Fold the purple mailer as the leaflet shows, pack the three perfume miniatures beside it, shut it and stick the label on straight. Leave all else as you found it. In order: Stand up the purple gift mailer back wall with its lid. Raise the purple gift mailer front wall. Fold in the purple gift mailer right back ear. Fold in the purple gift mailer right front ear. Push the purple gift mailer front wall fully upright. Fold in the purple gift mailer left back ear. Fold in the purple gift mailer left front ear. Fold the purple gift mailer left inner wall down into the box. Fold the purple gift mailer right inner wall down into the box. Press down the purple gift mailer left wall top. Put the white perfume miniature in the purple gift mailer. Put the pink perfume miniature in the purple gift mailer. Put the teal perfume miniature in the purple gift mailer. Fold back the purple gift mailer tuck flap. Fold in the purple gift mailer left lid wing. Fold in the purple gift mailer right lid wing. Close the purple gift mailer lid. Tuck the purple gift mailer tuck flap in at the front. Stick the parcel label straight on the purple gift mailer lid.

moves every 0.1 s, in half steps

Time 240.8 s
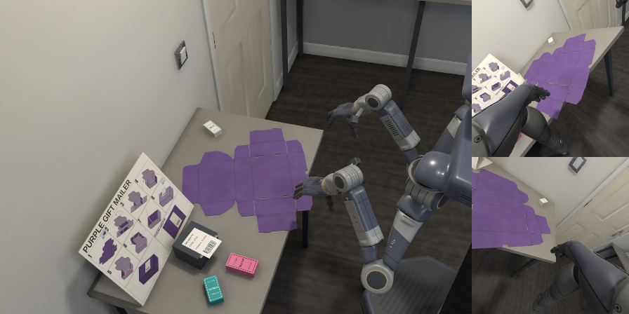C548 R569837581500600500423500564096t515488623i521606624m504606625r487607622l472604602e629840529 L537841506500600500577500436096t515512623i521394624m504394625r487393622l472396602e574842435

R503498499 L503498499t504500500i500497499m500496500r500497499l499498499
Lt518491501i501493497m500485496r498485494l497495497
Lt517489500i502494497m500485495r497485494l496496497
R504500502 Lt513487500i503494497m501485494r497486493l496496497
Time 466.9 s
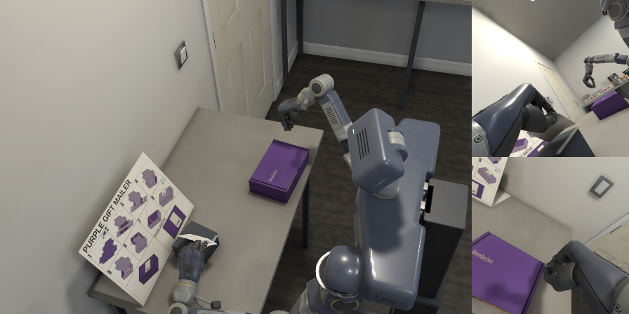C548 R519835588493599487411500545000t514539624i521548625m504549625r487551622l473553609e579839543 L443841469521539590491592462000t515460624i517449625m506456568r490460560l479460554e500846396

L516412509m500500497r500499497l500500498
L530430531500498500500
L549460557t502492497m500500497r500499498l500499498
L566484575502498501500
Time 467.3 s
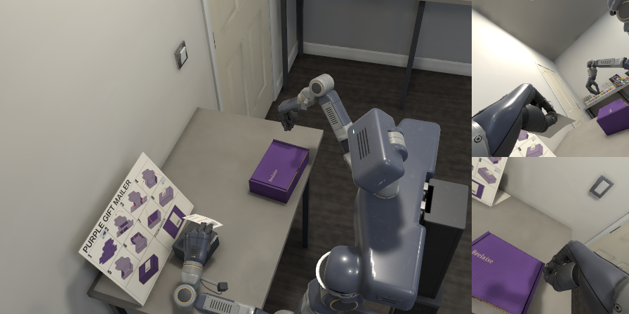C548 R519835588493599487411500545000t514539624i521548625m504549625r487551622l473553609e579839543 L451828478520540590492592461000t515460624i517449625m506456565r490459557l478459552e503848397

L570496581502498501500m500499498r499499498
Rt501504499 L570500581502496501500
L570502579
L572502580500498500500
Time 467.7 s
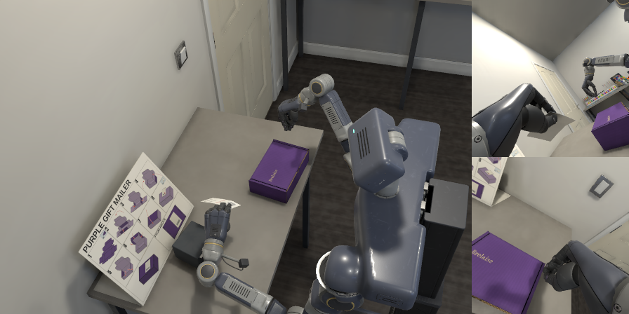C548 R519835589493599487411500545000t514539624i521548625m504549625r487551622l473553609e579839543 L464828494518540590492592461000t515460624i517450625m506455563r490458556l478459552e512852401

L572500580500496500500
L570500581e516504509
L570502581
L569500578503496499500
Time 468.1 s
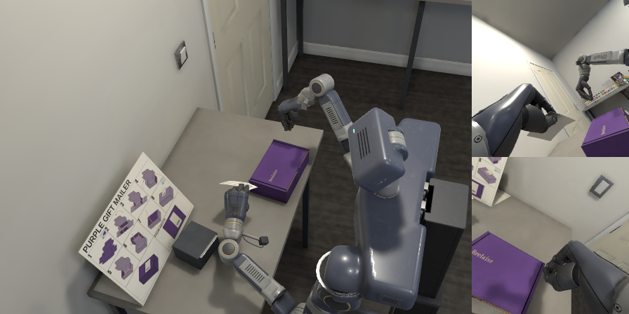C548 R519835589493599487411500545000t514539624i521548625m504549625r487551622l473553609e579839543 L481829515517540590493592461000t515460624i517450625m506455563r490458556l478459552e516853403

L570500579
L570500579500496500500
L570500579
L570500581
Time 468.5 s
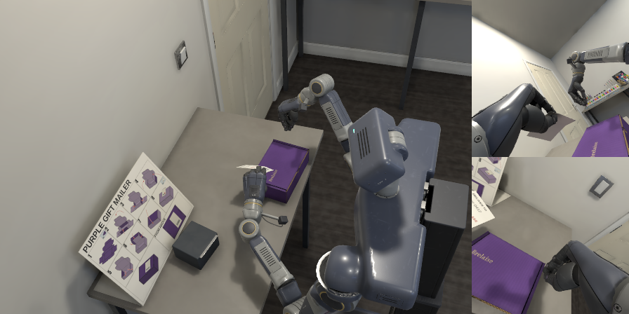C548 R519835589493599487411500545000t514539624i521548625m504549625r487551622l473553609e579839543 L496829533515540591494592461000t515460624i517450625m506455563r490458556l478459552e517852409

L570500581502496501500
L568500580
L569500578500496500500
L564502574
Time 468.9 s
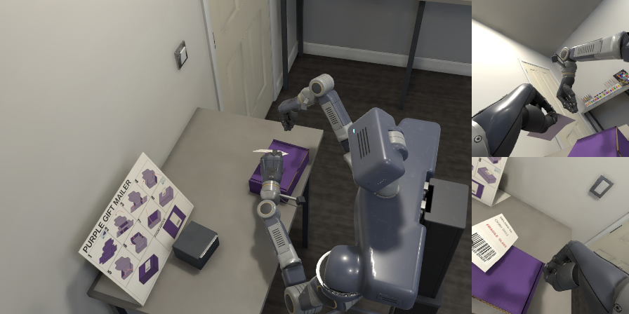C548 R519835589493599487411500545000t514539624i521548625m504549625r487551622l473553609e579839543 L510830552513539591495592461000t515460624i517450625m506455563r490458556l478459552e518850421

L557510564
L540512544502498501500e518488538
L519504517
L504500500500498500500
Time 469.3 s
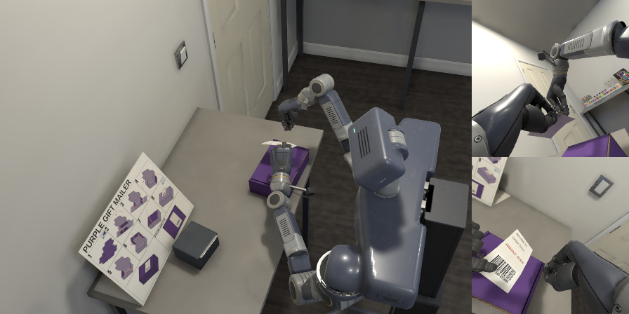C548 R519835589493599487411500545000t514539624i521548625m504549625r487551622l473553609e579839543 L517832560512539591495592461000t515460624i517450625m506455563r490458556l478459552e521847429

L500496496
hold
L501510498
L502534501t503491497i501508497m500500499r500499500l500499499
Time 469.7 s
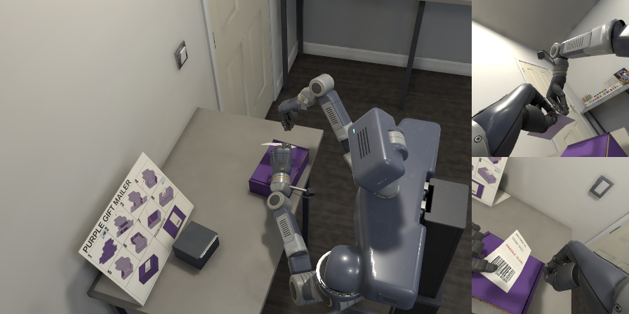C548 R519835588493599487411500545000t514539624i521548625m504549625r487551622l473553609e579839543 L517833560512539591495592461000t515460624i517450625m506455563r490458556l478459552e522847429

R496502485 L501552503500502500500
R484512462 L501556503
R474520445 L502550501
R472522440 L503540497
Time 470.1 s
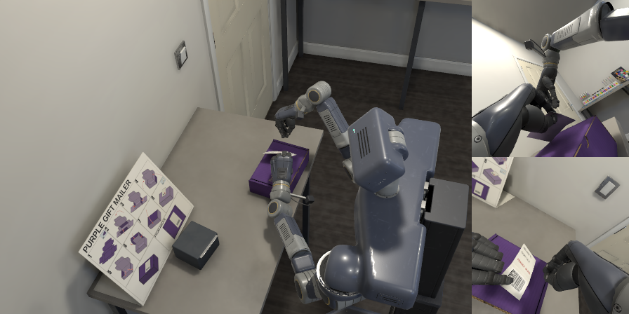C548 R515838580493599487411500545000t514539624i521549625m504549625r487551622l473553609e578842539 L517846561512539591495592461000t515460624i517449625m506455563r490457556l478458551e526848430

R474520440 L505532493
R475520443 L507530490500502500500
R480516456 L505526489
R491506476 L503524493
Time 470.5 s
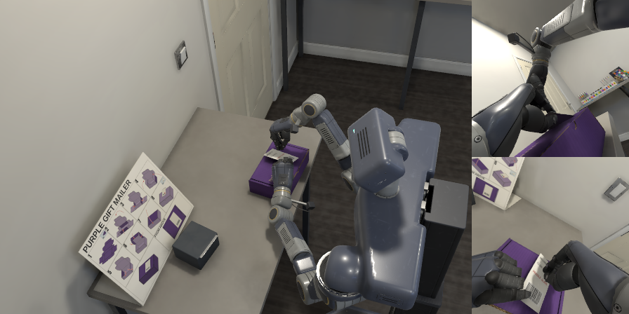C548 R510842570493599487411500545000t514539624i521549625m504549625r487551622l473553609e577847532 L518852559513539591495592461000t515460624i517449625m506455562r490457556l478458551e527848430

L502516495
hold
hold
hold
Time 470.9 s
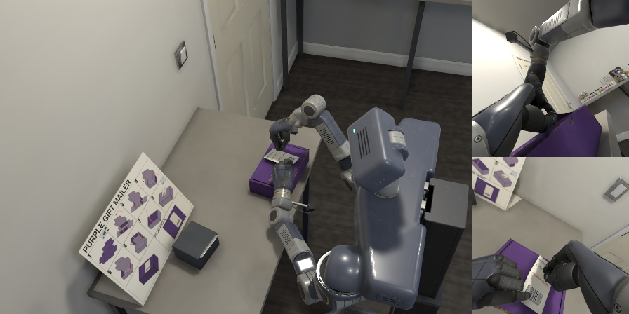C548 R510842570493599487411500545000t514539624i521549625m504549625r487551622l473553609e576847532 L518854559513539591495592461000t515460624i517449625m506455562r490457556l478458551e528848430

R501510498 L502498495500496500500
R502524496e509508484 L501498492500494500500
R502528496
R502524496
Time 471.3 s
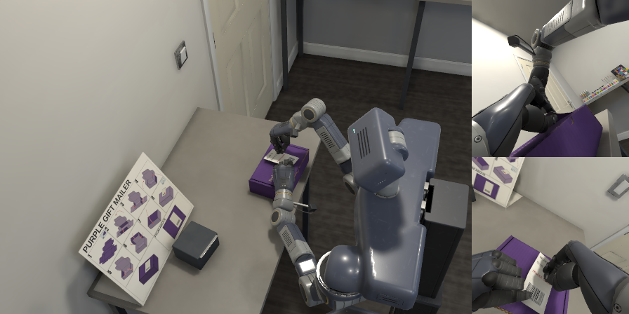C548 R510847570493599487411500545000t514539624i521549625m504549625r487551622l473553609e578849529 L518853559511539591496592461000t515460624i517449625m506455562r490457556l478458551e529849429

R502514496
hold
hold
hold
R501518498
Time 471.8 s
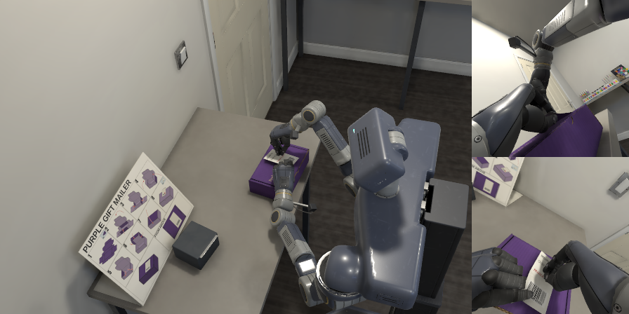C548 R510848570493599487411500545000t514539624i521549625m504549625r487551622l473553609e578849527 L518854559511539591496592461000t515460624i517449625m506455562r490457556l478458551e529849429

R501538498
R502538496
R502528496
R501514498
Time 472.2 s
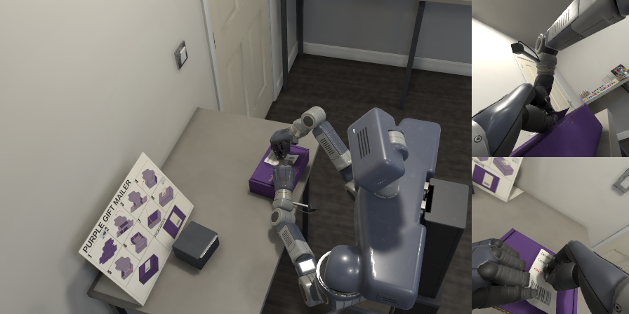C548 R510855570493599487411500545000t514539624i521549625m504549625r487551622l473553609e578852522 L518854559511540591496592461000t516461624i517449625m506455562r490457556l478458551e529849429

Rt502516494i500495497m500498499 L503496497502500501500
R502506496t504529486i498488493m500495497
Rt505535481i498484491m501493496
Rt506532483 Lt501492498i501506498
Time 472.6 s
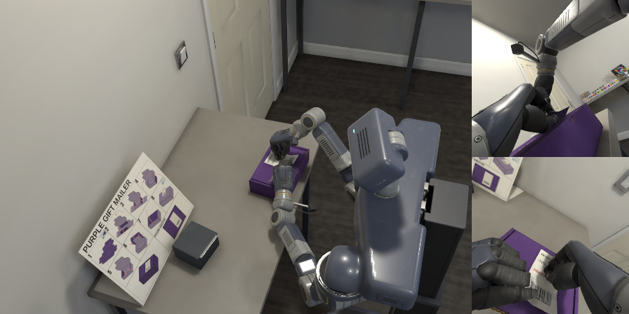C548 R510856570493599488411500545000t513544622i519550625m504548624r487550621l473553609e578852521 L518854559510539591496592461000t516461624i517450625m506455562r490457556l478458551e529849429

L503494499t500497499i500502499
Ri500481491 Lt500501500i500499500
Rt506531483 L501494498t501502500i500497500
L502494496t501502499i500496500
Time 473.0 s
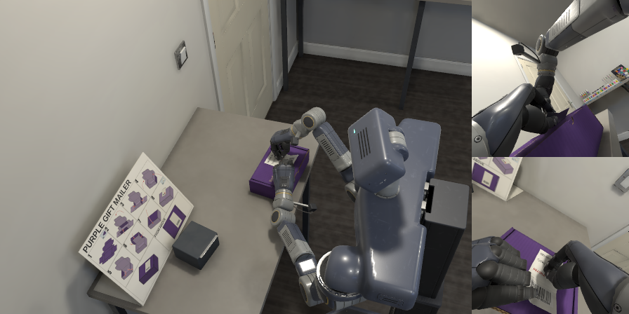C548 R510856570493599488411500546000t514545622i520551625m506548624r487550621l473553609e579852521 L518853559511539591495592461000t515465625i517449625m506455562r490457556l478458551e529849429

Ri499480490 Lt501503499i499495500
Rt504526486i499482492m499494497 L502496496t501506499i498490500m500501505r500501502l501502504
Rt503518490i500487494m498496498 Lt501506499m500501504r500502506l500501503
Rt501510495i500492497m498499500 L499496497t500505499i499493500m500501508r500501504l501502506
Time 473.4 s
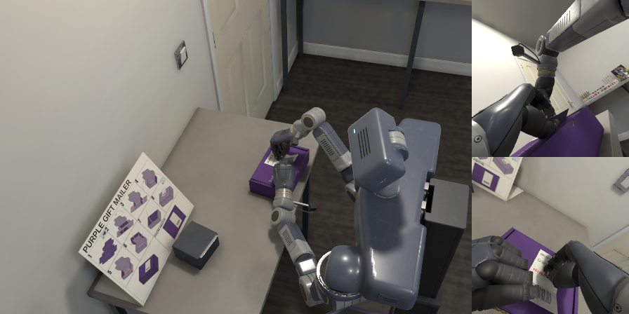C548 R510856570493599488411500545000t514546622i522551626m504549624r487550621l473553609e578852521 L518853559511539591495592461009t516472624i516440625m506456566r490459559l478459553e529849429

Rt500500499i499498499m499501501 L499496497m500500505l500501503
Rt500496500i498501500m500503502 L500496496m500499504r500500502l500500503
Rt500498500 L500496496t499500500m500500502l500500502
Rm499503502 L500496496t500498500m500500502r500500502
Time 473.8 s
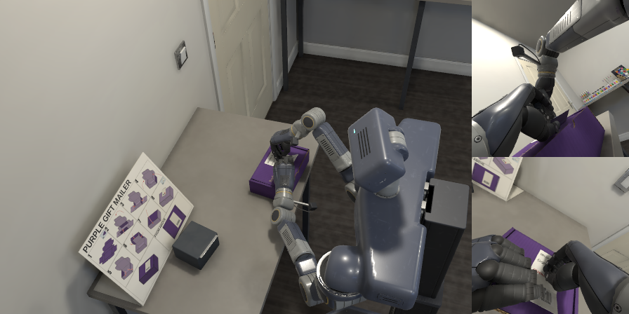C548 R510856570493599488411500545000t514542622i522551625m504548624r487550621l473553609e578852521 L518852559511539591495592461014t515475624i515436625m506456571r490459562l478460557e529849429

Lt500497500m500500502r500500502
Ri500499500 L501496494t500497500m500500502r500500502l501500501
L505496485t500497500r500500502
Rm500502502 L508496471t500496500
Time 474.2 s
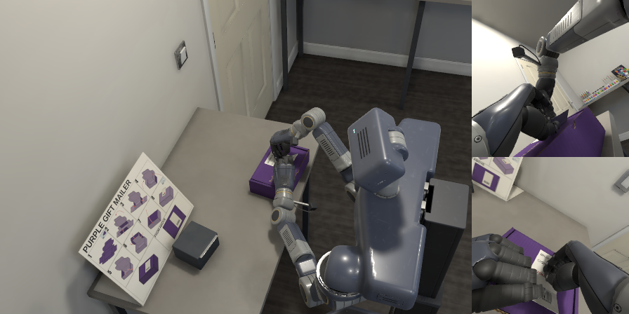C548 R510856570493599488411500545000t514542622i522551625m503548623r488550621l473553609e578852521 L518852558510539591495592461013t514474625i515436625m506457574r490459565l479460559e529849428

L512494464r500501501l500501501
L513494460r500501501
L517486451t500499500
L521474437
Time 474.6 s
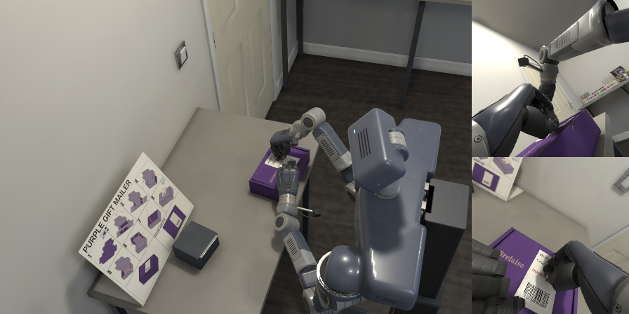C548 R510856570493599488411500545000t514542622i522551626m504548624r487550621l473553609e578852521 L521850549510539591495592461009t515470624i515436625m506457574r490460566l478461560e531853418

L523464427
Ri500499500 L525460423
L527458424
L526458431
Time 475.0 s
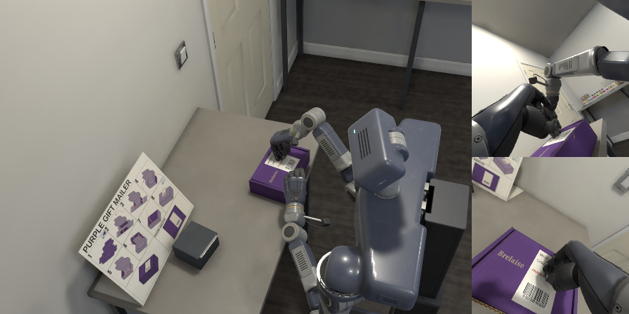C548 R510856570493599488411500545000t514542622i522551626m504548624r487550621l473553609e578852521 L526843535510539591495592461009t515470624i515436625m506457574r490460566l478461560e535857403

L515474456
L505490485
R501504498t499502500i499498499
hold
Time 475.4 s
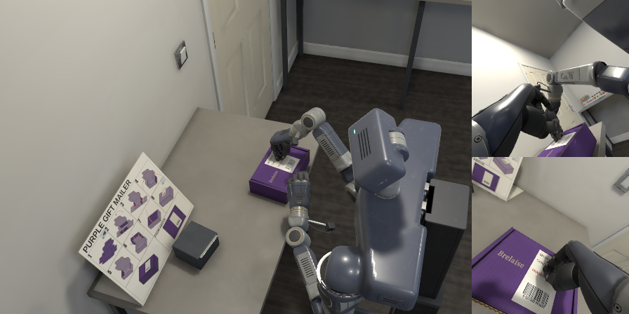C548 R510856570493599488411500545000t514541623i522551626m504547624r487550621l473553609e578852521 L529838528510539591496592461009t515470624i515436625m506457574r490460566l478461560e537857398

hold
hold
Rt499497501i500502501m499507503r500505502l499503501
Rt499479503i502520504m499524505r498520504l497515503
Rt499460502i501540502m499542504r499541502l498536500 L501500498
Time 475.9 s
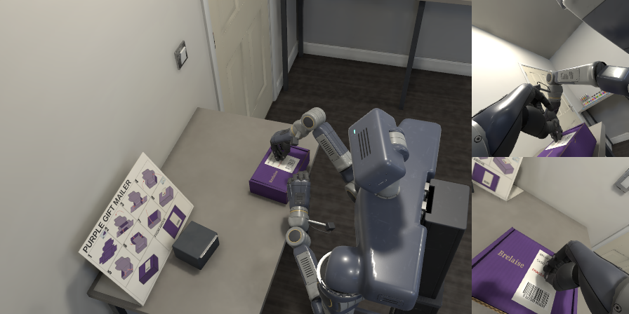C548 R510856570493599488411500545002t513536624i522555627m503552624r487554622l471558611e579852521 L529838528510539591495592461009t515470624i515436625m506457574r490460566l478461560e537857398

Rt500458499i502541500m498543502r497544500l500535497
Rt501472498i498527497m500534500r501536497l502524495
Ri498512497m501525498r502522496l502512495
Ri498510497m502526497r502508498l501507497
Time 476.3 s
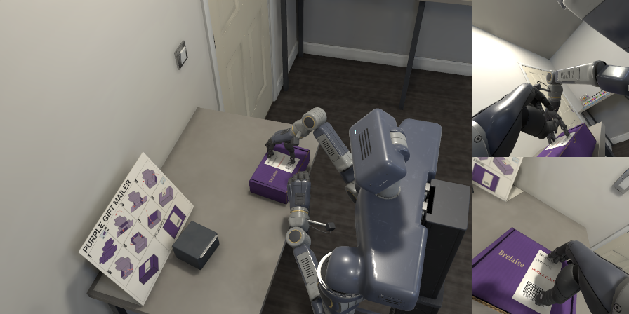C548 R510855570493599489411499546076t514496624i522590628m503585625r486598622l471593608e579852521 L529838528510539591495592461009t515470624i515436625m506457574r490460566l478461560e537857398

Ri500508497m502525497r501500500
Rt501500500i500505498m502516498r500496501
Ri500506497
R501502498i500508496m499493502
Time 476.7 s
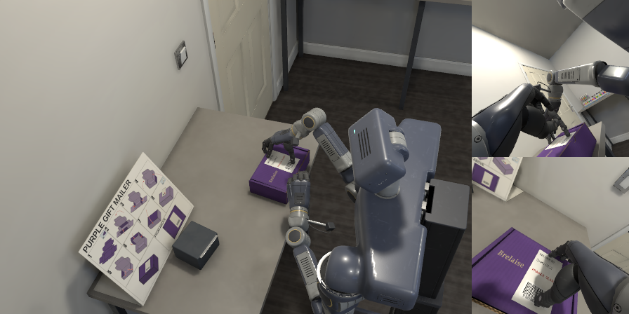C548 R510856570493599488411499545093t515494624i521594627m506611622r488601621l472599605e579852521 L529838528510539591495592461009t515470624i515436625m506457574r490460566l478461560e537857398

Ri500509495m499488503
Ri500503498r499497501
Ri500499501m499492502
Ri500497502m499491502
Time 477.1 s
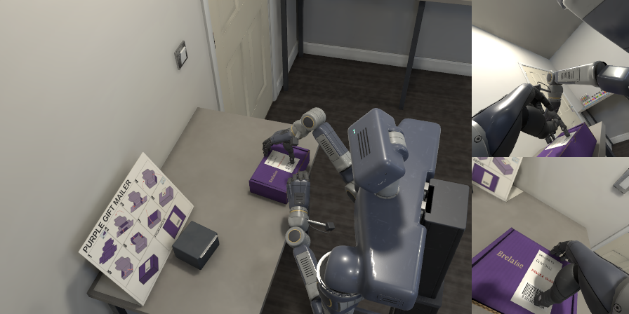C548 R509856570492599488411498545093t515495624i521601624m504605624r488599621l472599605e578852521 L528838528510539591496592461009t515470624i515436625m506457574r490460566l478461560e537857398

Rm499490501
Rm499489501
Rm500488501
Rm500487501
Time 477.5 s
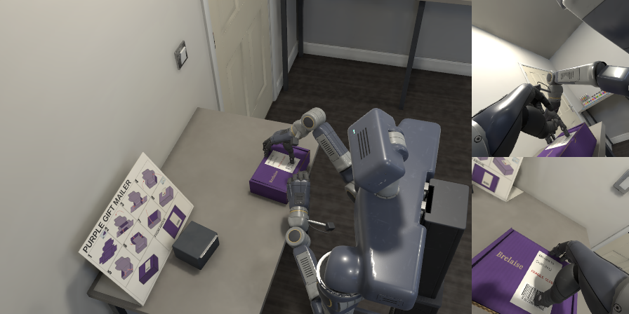C548 R509856570492599489411498545091t515495624i521599625m504603625r487597622l472599605e578852521 L529838528510539591495592461009t515470624i515436625m506457574r490460566l478461560e537857398

Rm500487501
Rm500490500
Rm500494501r500501500
Rm500496501
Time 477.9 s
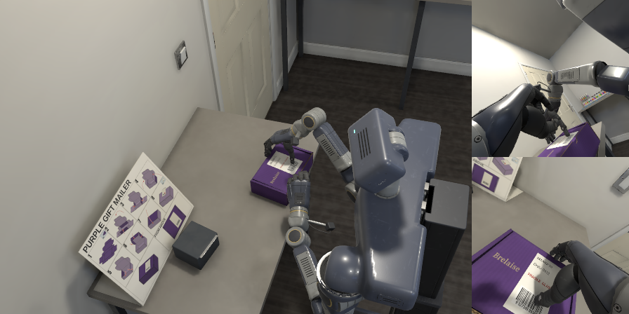C548 R510856570492599489411498545087t515495624i521599625m504594625r487598622l472599605e579852521 L529838528510539591495592461009t515470624i515436625m506457574r490460566l478461560e537857398

Rm500497501
R502504495m500498501
hold
Rm500499501
Rm500500501
R502504496
Rm500501501
Rm500502501
hold
R502504496m500503500
Rm500504500
hold
Rm500504501
Rm500505501
hold
Rm501506500
hold
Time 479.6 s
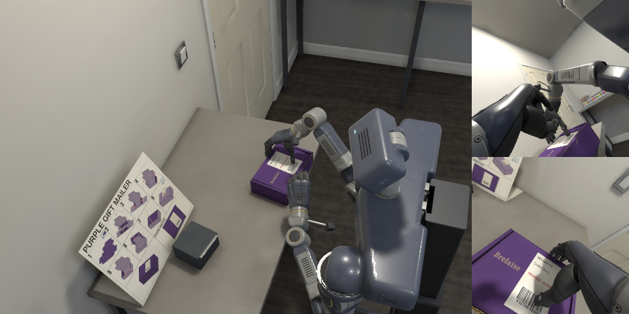C548 R510855570492599488411499546088t515495624i521599625m504596626r487598622l472599605e579852521 L529838528510539591495592461009t515470624i515436625m506457574r490460566l478461560e537857398

hold
R501476498m500506500
R508444501m499500500
R529432513m499498500
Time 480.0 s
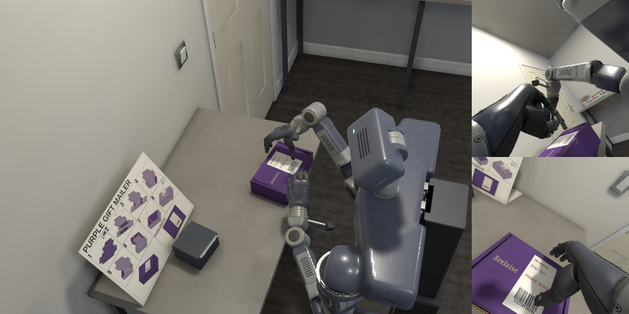C548 R511849571493599487411500545090t515495624i521599625m504602625r487598622l472599605e578850525 L528838528510539591496592461009t515470624i515436625m506457574r490460566l478461560e537857398

R549434523m500496500
R561434531m500497500
R564436534e523466552
R564436534e530462552
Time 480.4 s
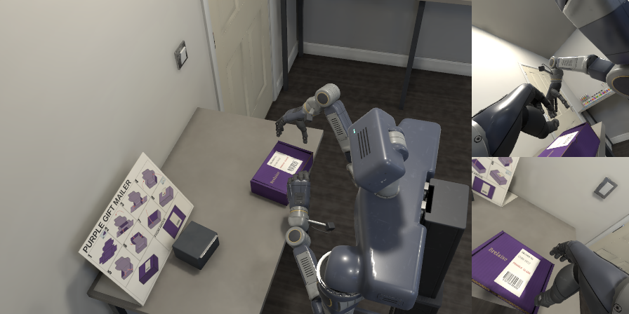C548 R524835579493599487411500545089t515495624i521599625m504599625r487598622l472599605e581844536 L529838528510539591495592461009t515470624i515436625m506457574r490460566l478461560e537857398

R558440532e537458549
R536462518e530470531
R514488504
hold
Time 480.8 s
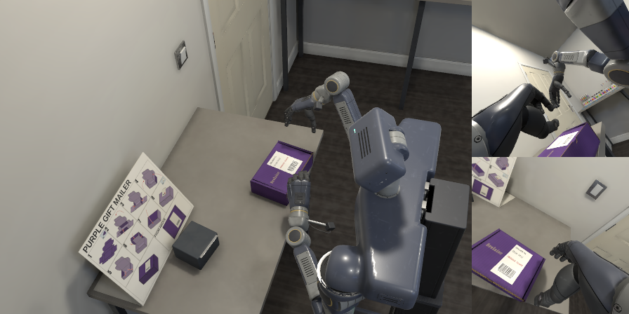C548 R530829582493599487411500545089t515495624i521599625m504599625r487598622l472599605e587838543 L529838528510539591495592461009t515470624i515436625m506457574r490460566l478461560e537857398

hold
R501498498
hold
R510494498t500493499i500507499m500508500r500509500l500506497 L499492488t500509500i499491500
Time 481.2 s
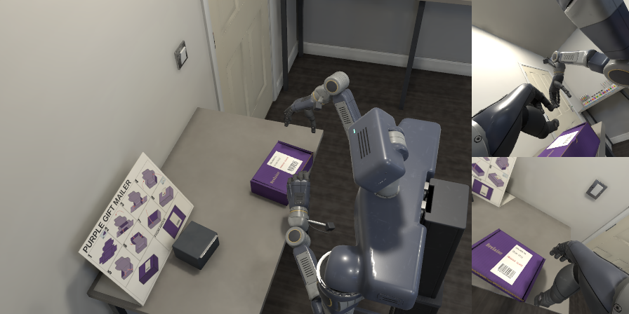C548 R530829582493599487411500545089t515494624i521599625m504599625r487599622l472599605e587838543 L529838528510539591495592461009t515470624i515436625m506457574r490460566l478461560e537857398

R525490498e527492503 L492480474t500518500i499482500
R536486498e542486503 L486470463t500524500i500476500
R540484498e545484502 L485466459t500526500i500474500
R538482497e536486503 L485468459t501523499i501478499
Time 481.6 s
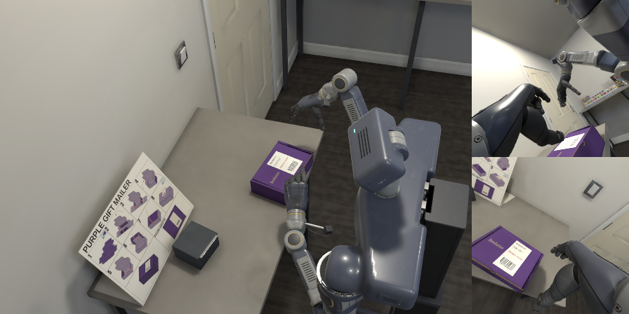C548 R538826583493599487411500545096t515488623i521606624m504606625r487607622l472604603e594836543 L526832520510539591495592461052t515499625i515406626m506456574r490460566l478461560e539857394

R538484497e526490500 L485468460t500517498i500486498
R538484499 L484468462t500510498i500492498
R538484499 L486466463
R529488498 L489474469
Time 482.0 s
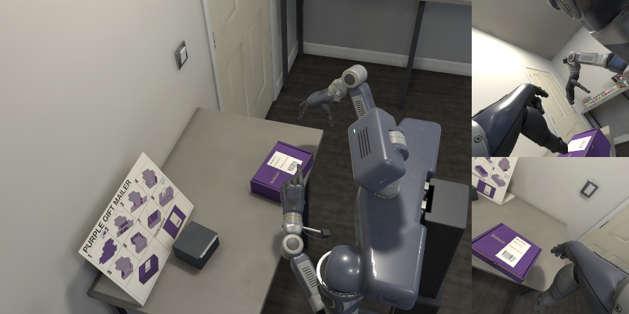C548 R545823583493599487411500546096t515488623i521606624m504606625r487607622l472604603e598834543 L522825513510539591496592461071t515512623i515395623m506456574r490460566l478461560e541857390

R515494496 L496488483
hold
R501498498
hold
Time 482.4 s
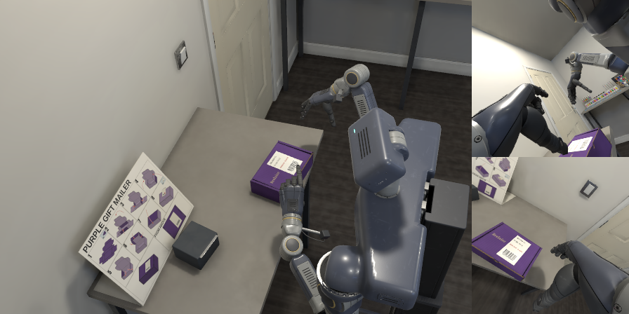C548 R546822583493599487411500545096t515488623i521606624m504606625r487607622l472604603e599834543 L522825512510539591495592461072t515512623i515395623m506456574r490460566l478461560e542857390

hold
hold
hold
hold
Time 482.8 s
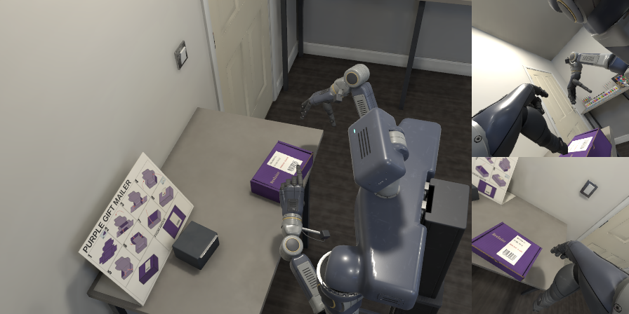C548 R547822583493599487411500545096t515488623i521606624m504606625r487607622l472604603e599834543 L522825512510539591495592461072t515512623i515395623m506456574r490460566l478461560e542857390

hold
hold
hold
hold
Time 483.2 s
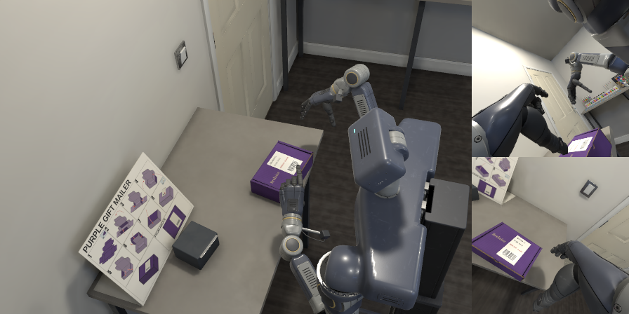C548 R546822583493599487411500545096t515488623i521606624m504606625r487607622l472604603e599834543 L522825512510539591495592461072t515512623i515395623m506456574r490460566l478461560e542857390

done
